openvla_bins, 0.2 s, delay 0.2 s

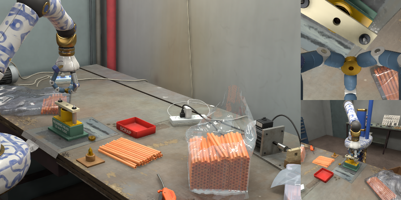R -317 -29 1861, -3 95 32, -68 -25 69, 20, tips 0 -18 132, 16 8 131, -16 8 132. Base. Camera 718, 2 -95 -32

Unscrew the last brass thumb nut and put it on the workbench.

137 131 134 126 202 153 9 128 128 128 128 128 128 128 128 128 128 128 128
